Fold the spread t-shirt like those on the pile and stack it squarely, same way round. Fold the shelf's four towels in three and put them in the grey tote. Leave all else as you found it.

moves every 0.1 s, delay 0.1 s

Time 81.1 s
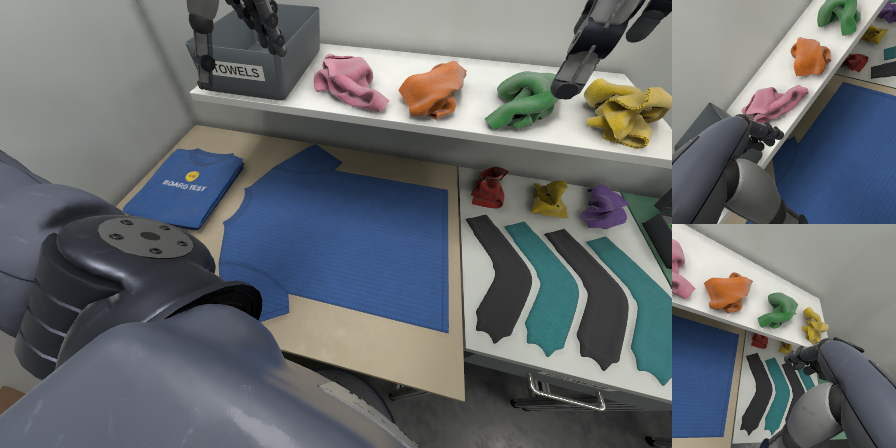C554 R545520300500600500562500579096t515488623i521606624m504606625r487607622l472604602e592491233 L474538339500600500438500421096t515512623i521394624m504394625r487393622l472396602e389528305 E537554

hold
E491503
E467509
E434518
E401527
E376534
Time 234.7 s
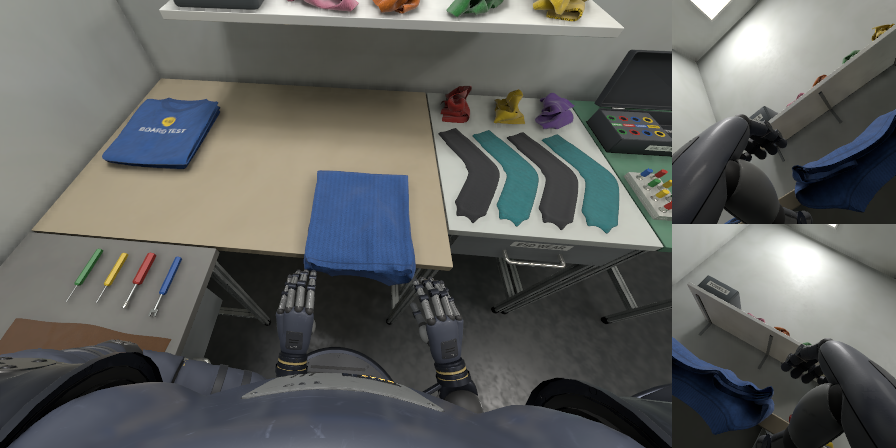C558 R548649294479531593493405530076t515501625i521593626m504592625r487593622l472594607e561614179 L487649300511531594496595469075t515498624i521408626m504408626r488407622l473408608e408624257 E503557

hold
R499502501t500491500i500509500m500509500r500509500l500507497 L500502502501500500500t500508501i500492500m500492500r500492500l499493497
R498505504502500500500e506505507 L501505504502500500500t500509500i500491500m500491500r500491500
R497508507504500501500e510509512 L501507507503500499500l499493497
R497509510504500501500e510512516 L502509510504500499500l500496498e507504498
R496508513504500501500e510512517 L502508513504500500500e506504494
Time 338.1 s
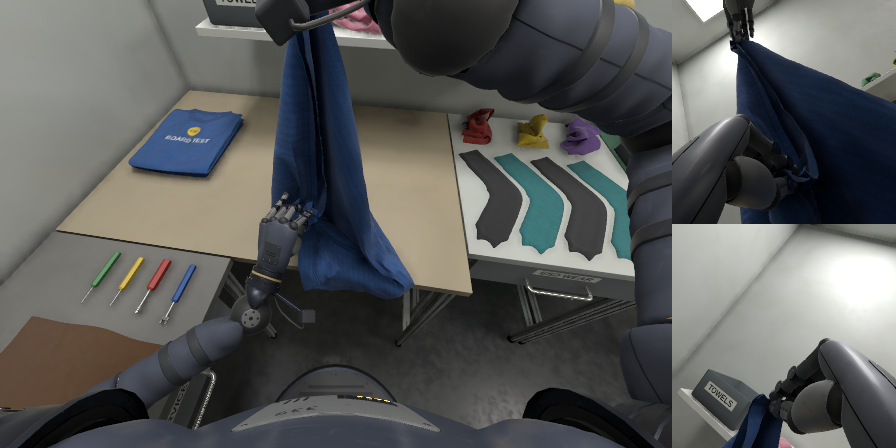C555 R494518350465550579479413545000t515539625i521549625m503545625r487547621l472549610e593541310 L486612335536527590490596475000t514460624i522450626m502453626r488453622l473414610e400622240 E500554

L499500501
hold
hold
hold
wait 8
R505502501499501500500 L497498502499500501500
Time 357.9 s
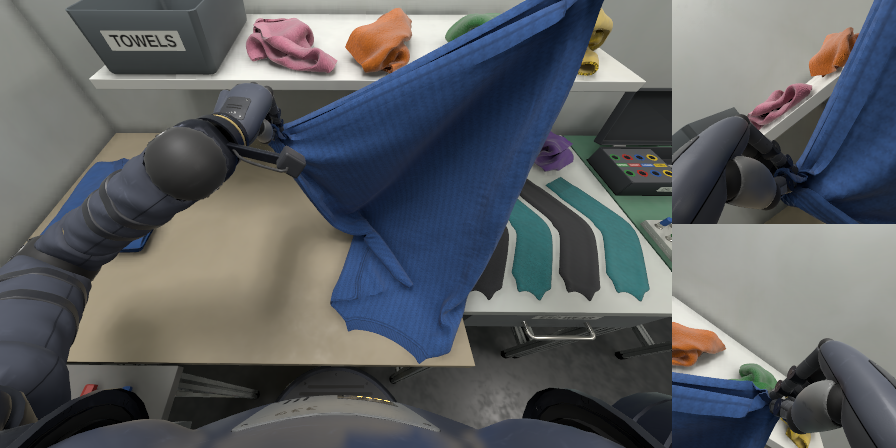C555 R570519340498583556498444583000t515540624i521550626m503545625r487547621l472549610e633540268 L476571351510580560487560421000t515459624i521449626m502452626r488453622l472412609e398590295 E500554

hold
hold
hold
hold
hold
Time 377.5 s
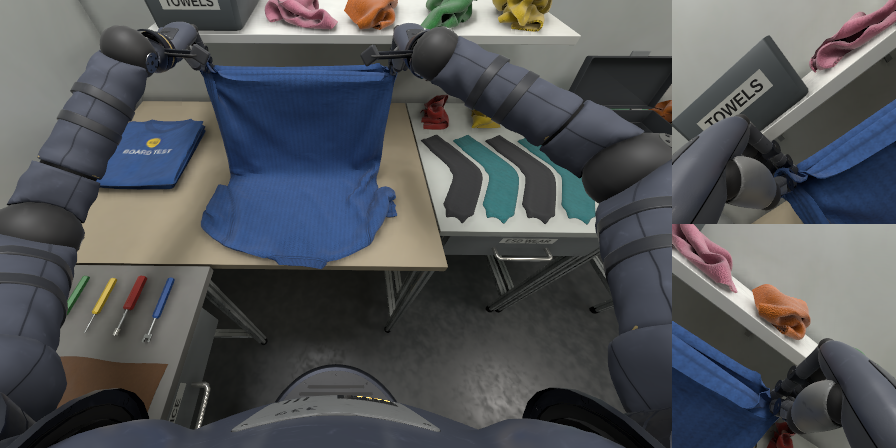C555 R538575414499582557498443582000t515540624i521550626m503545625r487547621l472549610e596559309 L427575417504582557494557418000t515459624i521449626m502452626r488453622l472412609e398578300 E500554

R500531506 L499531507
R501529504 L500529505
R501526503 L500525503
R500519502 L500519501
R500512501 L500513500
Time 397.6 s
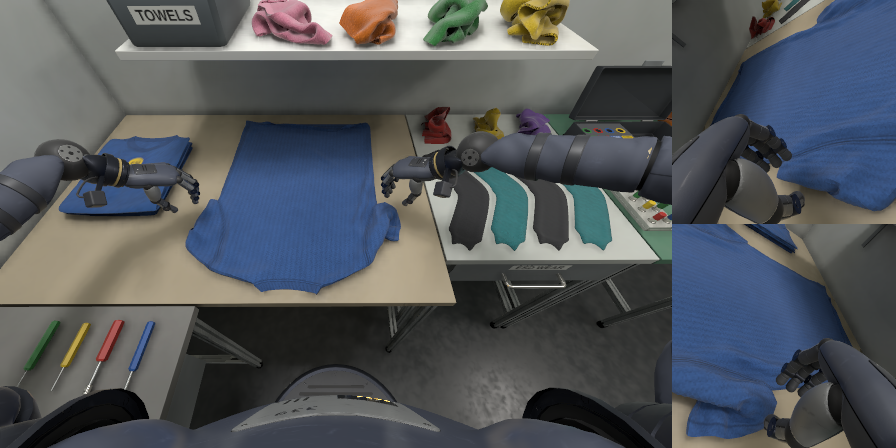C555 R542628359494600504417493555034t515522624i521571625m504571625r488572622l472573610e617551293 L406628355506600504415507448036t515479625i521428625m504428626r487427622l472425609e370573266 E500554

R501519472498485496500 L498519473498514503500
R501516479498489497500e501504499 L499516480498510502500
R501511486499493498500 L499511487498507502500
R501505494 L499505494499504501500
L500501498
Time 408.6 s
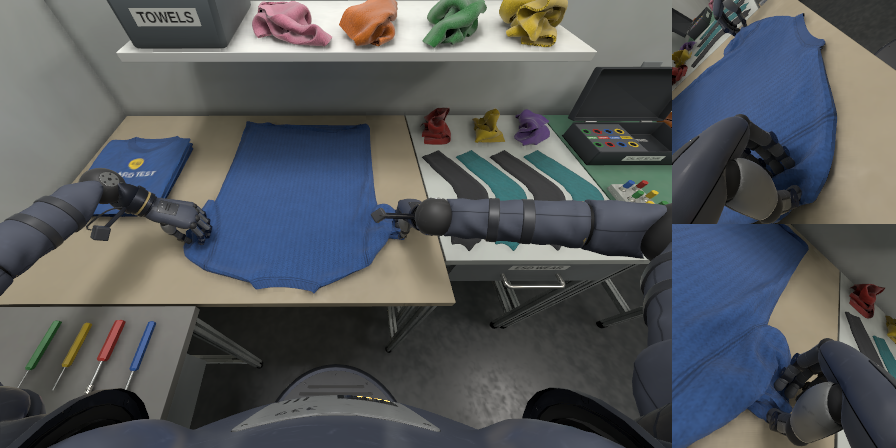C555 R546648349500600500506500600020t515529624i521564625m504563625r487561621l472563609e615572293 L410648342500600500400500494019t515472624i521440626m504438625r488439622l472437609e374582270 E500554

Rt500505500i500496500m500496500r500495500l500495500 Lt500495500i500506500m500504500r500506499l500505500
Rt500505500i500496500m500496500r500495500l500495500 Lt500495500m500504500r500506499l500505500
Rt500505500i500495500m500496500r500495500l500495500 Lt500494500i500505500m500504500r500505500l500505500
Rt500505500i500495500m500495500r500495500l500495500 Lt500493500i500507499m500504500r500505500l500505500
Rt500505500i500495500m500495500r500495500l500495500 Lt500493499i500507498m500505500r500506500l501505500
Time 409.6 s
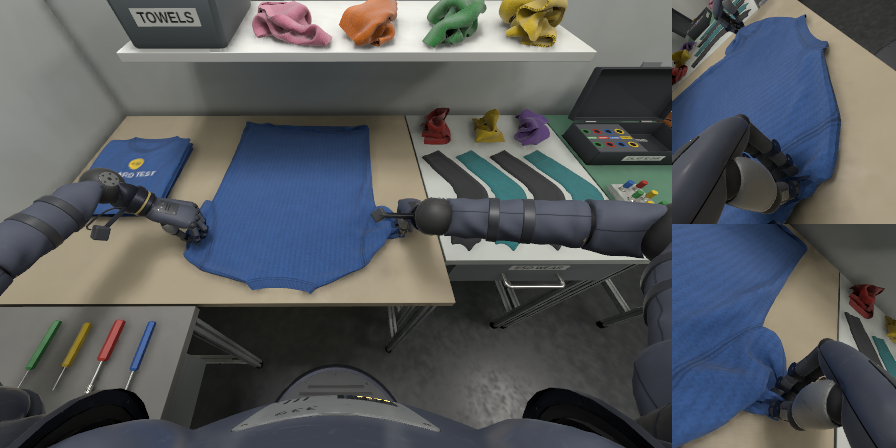C555 R546648350500600500506500600002t514537626i521554627m503553627r487547622l473549609e615572293 L410647342500600500400500494002t514466625i521449626m504448626r487452622l473451609e374582270 E500554

Rt504536485i498483493m501491495 Lt504466486i498517493m501507495
Rt505543479i497480490m501488493 Lt505461481i497520490m501510494
hold
Li498521490
hold
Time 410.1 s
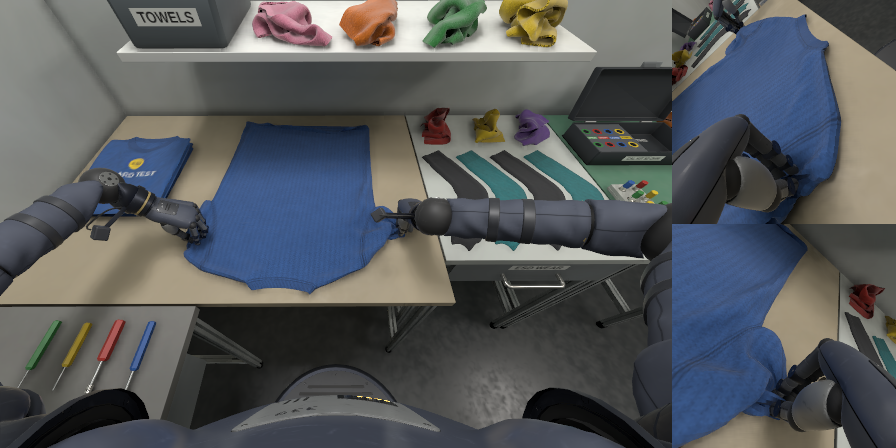C555 R546648350500600500506500600000t514537626i521552626m504553626r487547622l472549609e615572293 L410648342500600500400500494000t515463625i522449626m504448626r487452622l472451609e374582270 E500554

hold
hold
R502499499500499500500 L499500500
R504494498501497500500 L499496499500499499500e497495499
R508487497502495500500 L498489499500498497500e495492495
R511480495503494500500m501486493 L498484498501497497500
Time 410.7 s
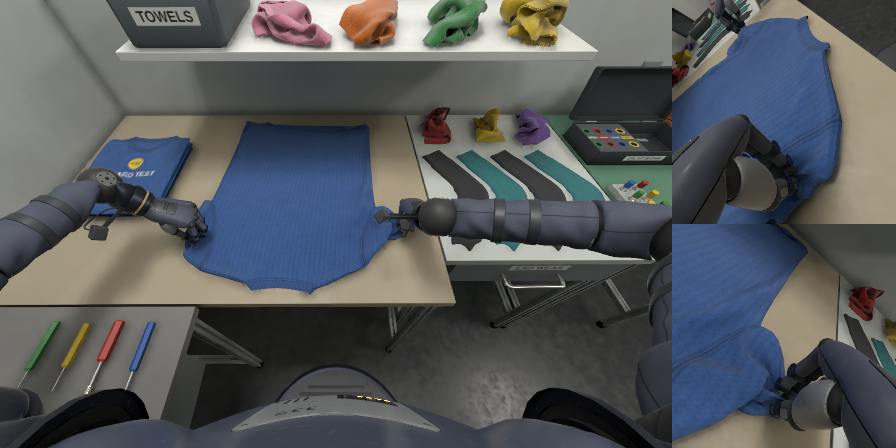C555 R548646348500600501503499600000t515538626i522552626m504554627r487547622l472549609e616571291 L409646342501600500400501493000t514463625i521449626m503448626r487452622l472451609e374581268 E500554

R513479492504492501500 L498482498501496496500
R515480491505491501500 L499483497500496495500
R516483491505490500500 L500485498500497495500
R516486492504490500500m503491495 L500487498501498495500
R516489492504491501500 L500490497501498496500
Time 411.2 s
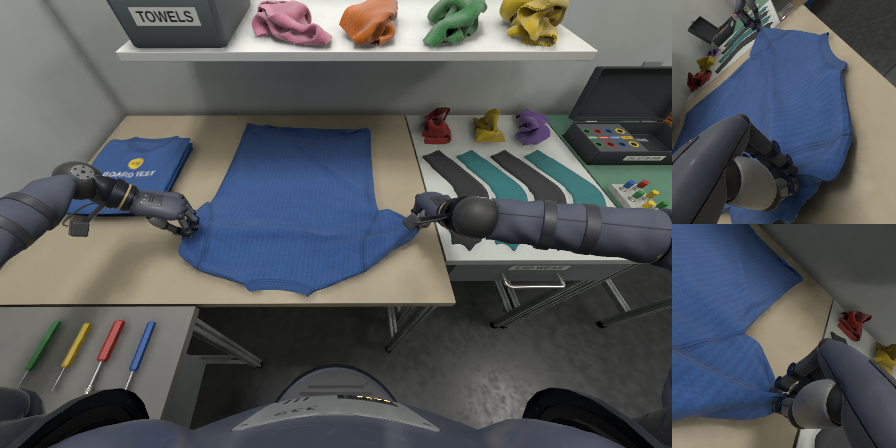C555 R554636345499600509489491599000t514542625i523554627m502550625r487547622l472549609e626565281 L409638341508600501401508487000t514463625i521448626m503448626r487453622l472451609e371577265 E500554

R514492492504493501500 L499492497501498497500
R511495494503495501500m502490495 L500495498500499497500
R508498496501496500500 L501498499500499498500
R504500498
L499500500
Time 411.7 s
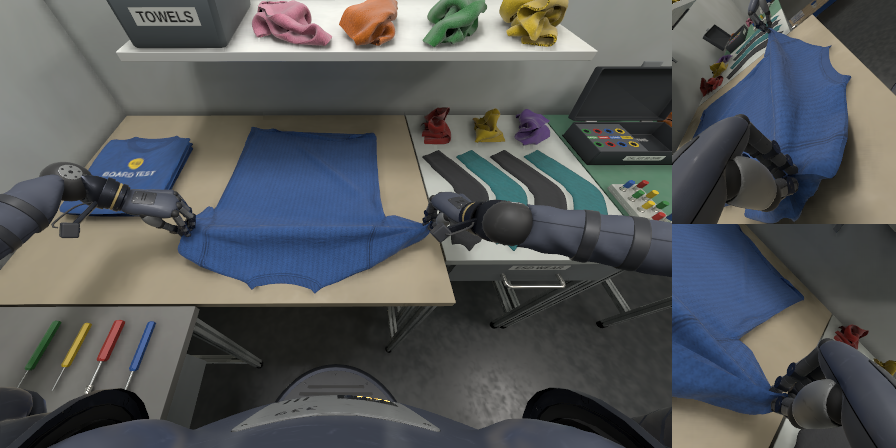C555 R561632342497599514477485596000t514542625i523554627m503550625r487547622l472549609e632562270 L410634340514599502402515484000t514462625i521448626m503447626r487453622l472451609e369576263 E500554

hold
hold
hold
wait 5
R500502499e500498501 L500501499
R500504497e501498500 L500502498
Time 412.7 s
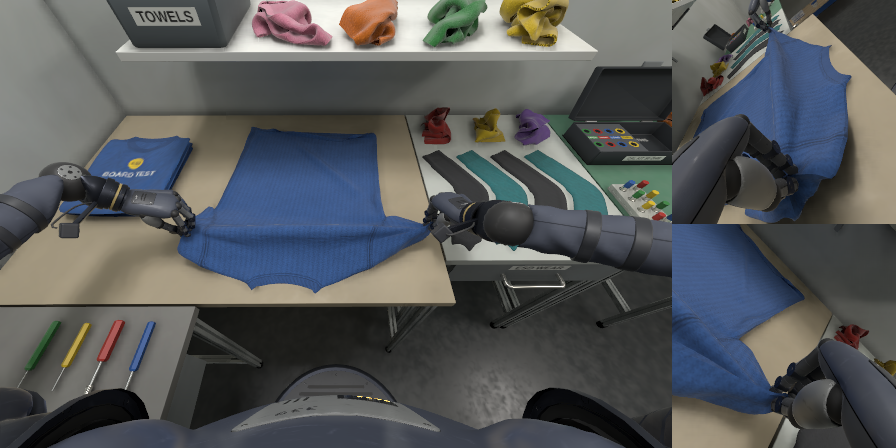C555 R561633342497599514477486596000t514542625i523554627m503550625r487547622l472549609e633562270 L409634340514599502402515484000t514462625i521448626m503447626r487453622l472451609e369575262 E500554

R501506495 L500504496
R501509492499500500500 L500506494500500501500
R501511491 L501507493500500502500
R501513490498500500500 L501508493
R501514490 L501509493499500501500
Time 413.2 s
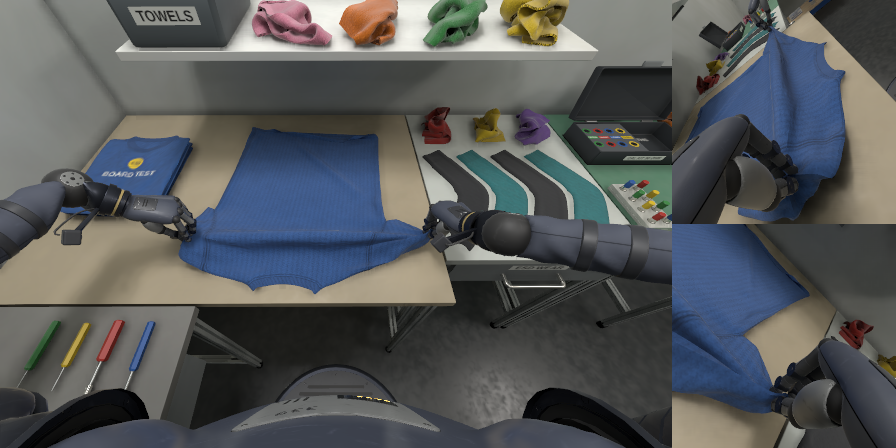C555 R561637338497599513477487596000t514542625i523554627m503550625r487547622l472549609e633562269 L410637337513599503402513484000t514462625i521448626m503447626r487453622l472451609e369575261 E500554

R500513490499500499500 L500509493499500502500
R500512491499500499500 L500508494
R501510492498500500500 L500506494500500501500
R501508494 L500504495500500501500
R501505496 L500503497
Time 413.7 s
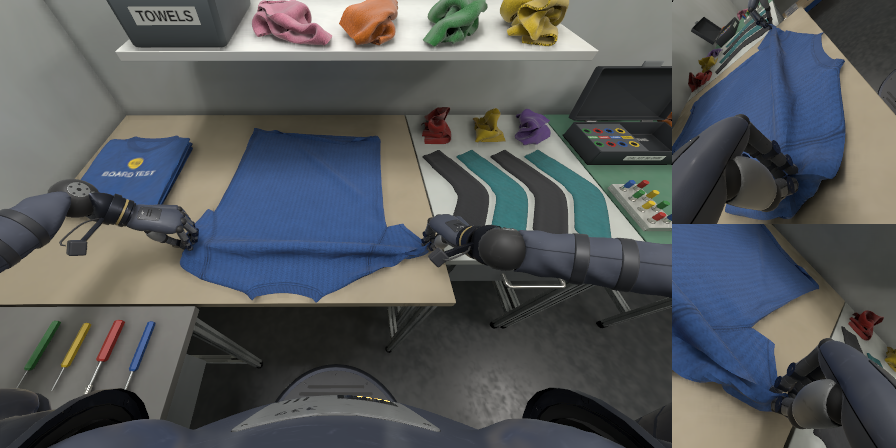C555 R561643334497599510477490597000t514542625i523554627m503550625r487547622l472549609e633565268 L410641334511599502402511484000t514462625i521448626m503447626r487453622l472451609e368575259 E500554

R500503498
hold
hold
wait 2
R499496500 L502497500
R497493501500499500500 L504494501500499500500
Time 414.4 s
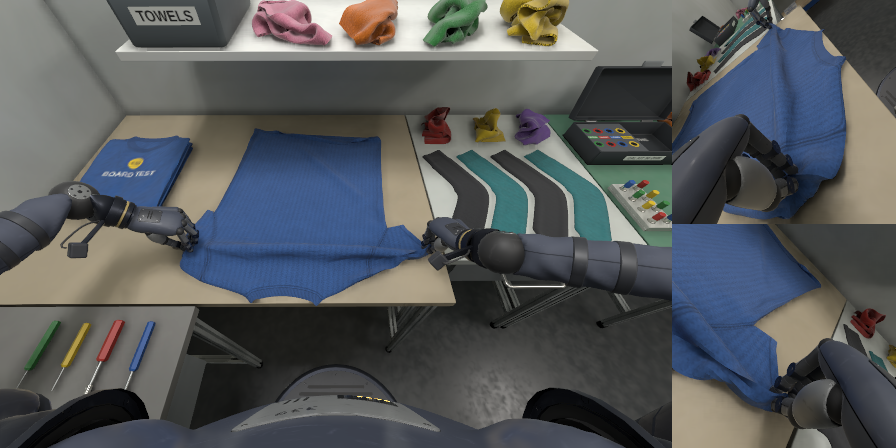C555 R561645333497599510477490597000t514542625i523554627m503550625r487547622l472549609e633565268 L410642334510599502402510484000t514462625i521448626m503447626r487453622l472451609e368575258 E500554

R494488502501499500500 L507491502500499499500
R491483503502498500500 L510488502500499499500
R488480503 L513485502501498498500
R486478504502498500500e498492508 L515484502501498498500
R485478503502498500500 L516485502500498498500
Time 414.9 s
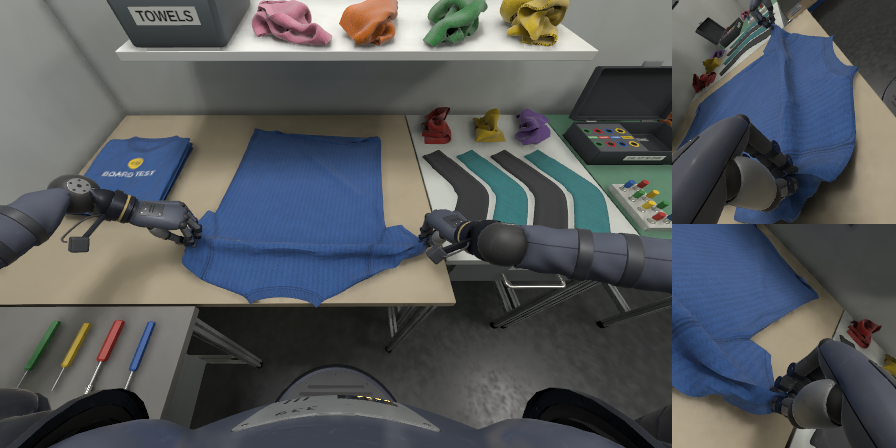C555 R557637334497599511475488596000t514542625i523554627m503550625r487547622l472549609e632564269 L414637334512599502402512482000t514462625i521448626m503447626r487453622l472451609e367574258 E500554

R485479504502498501500 L517486503500498498500
R485479504501498501500 L518487502
R484479503501497501500 L518487502501498499500
R484479503502497500500 L519488502
R483479504502496500500 L520488501500498499500
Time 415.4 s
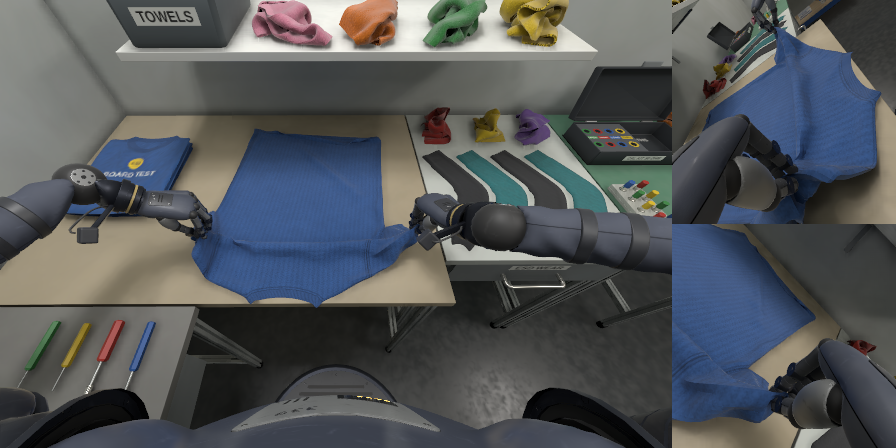C555 R550627336496599514471485595000t514542625i523554627m503550625r487547622l472549609e630561274 L422630335514599503403514479000t514462625i521448626m503447626r487453622l472451609e368573259 E500554

R482480504502496501500 L522489501e501498506
R481481504502496501500 L523490502500498500500
R481482503502496501500e490490515 L523492501500498500500
R481483503502497501500e490492515 L523495500500498500500
R481484503502497501500e490494514 L523499500500498500500
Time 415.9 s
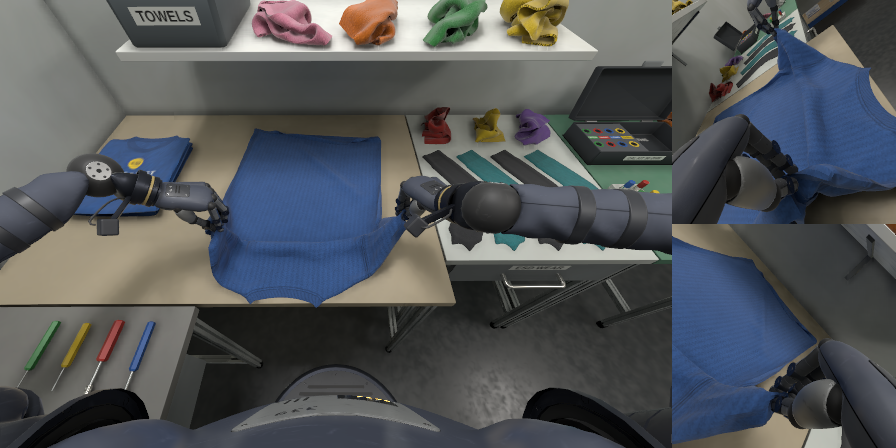C555 R539615338493598518464481592000t514542625i523554627m503550625r487547622l472549609e627557281 L435624336514599504404515475000t514462625i521448626m503447626r487453622l472451609e368573262 E500554

R480486503501496501500 L524504500500498499500
R480486504502495501500 L524508500500498499500
R480488503502495501500 L525512499500498500500
R480489502502496501500 L524514500501498500500
R480490502502496501500 L523515500501498500500
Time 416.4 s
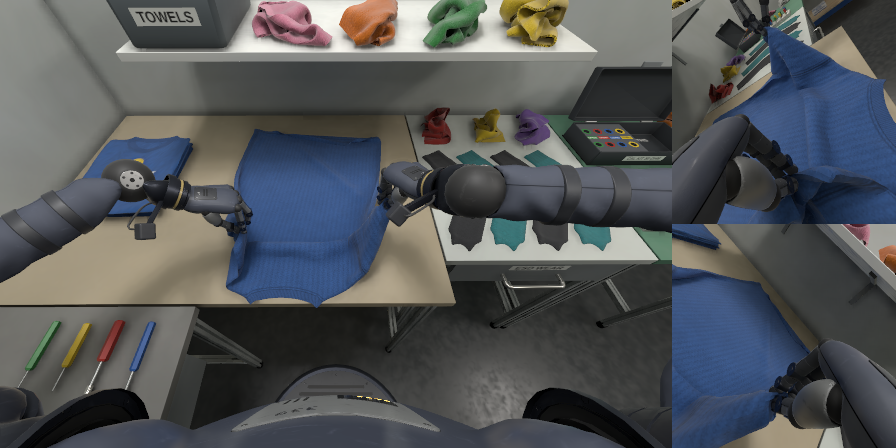C555 R528608340490597520458478588000t514542625i523554627m503550625r487547622l472549609e621555289 L448627336514599504405515472000t514462625i521448626m503447626r487453622l472451609e371577266 E500554

R481492502502496501500 L522516499500498501500
R482493502502495501500 L521516500499498501500
R482495501502495502500 L520517500499497502500
R483495501502496502500 L518518499
R485496501502496501500 L516518499500498502500
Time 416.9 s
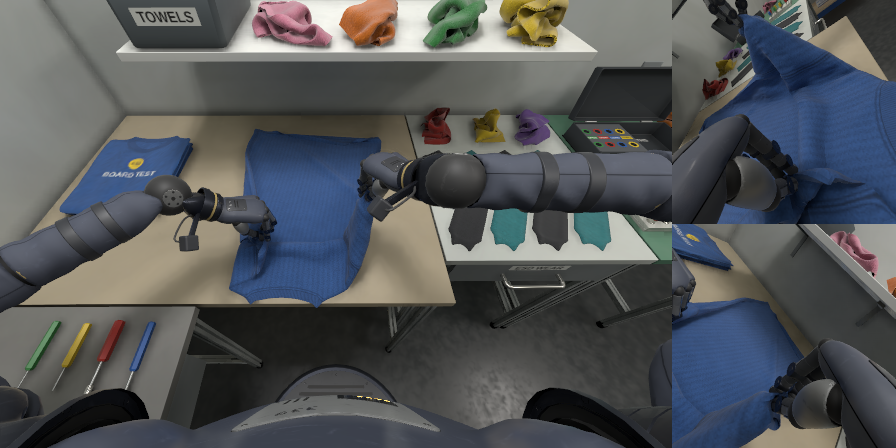C555 R518604342487596523451474583000t514542625i523554627m503550625r487547622l472549609e616555295 L460636336512599504406513468000t514462625i521448626m503447626r487453622l472451609e376584272 E500554

R487497501502496501500e492496507 L513517499500498502500
R491499500501497501500e496497504 L510513499
R495499500 L506509499500499501500
R497500500 L503504499
R499500500
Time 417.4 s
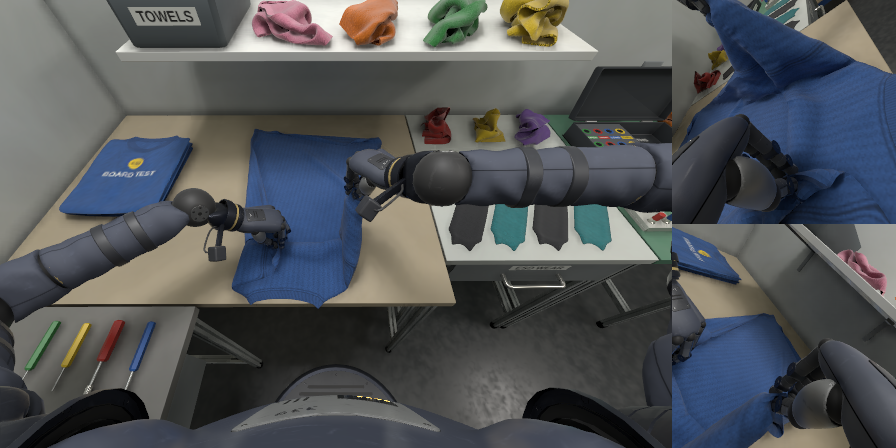C555 R512602342484596524447471580000t514542625i523554627m503550625r487547622l472549609e612554298 L466644336509599504407510465000t514462625i521448626m503447626r487453622l472451609e380588275 E500554

hold
hold
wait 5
L500499500t505469485i498517492m501508495r500497500l499498500
L500498500t503488494i500500499m501497498r500490500l498491501
L500497500t501508500i499486500m501489500r499481500l499479501
